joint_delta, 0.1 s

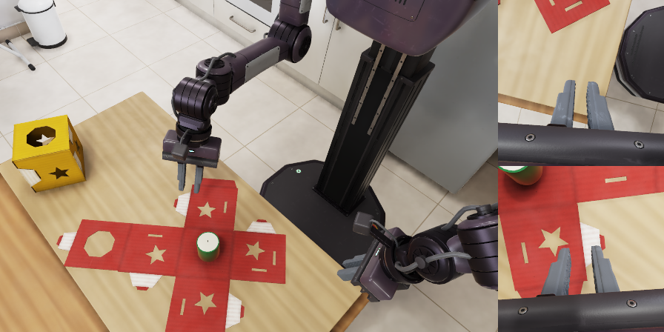R joints 4 -5 -8 98 -16 -85 -16, 520 -101 835, 28 13 -95, 63 -77 8, 22. L joints 28 62 -39 100 -74 -5 32, 438 255 866, 7 -40 -91, -99 -17 0, 12. Torso joints 770. Base. Camera 763 289 1495, -45 -41 -79, -72 70 5

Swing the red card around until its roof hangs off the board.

R566508512423545547539500 B500500500
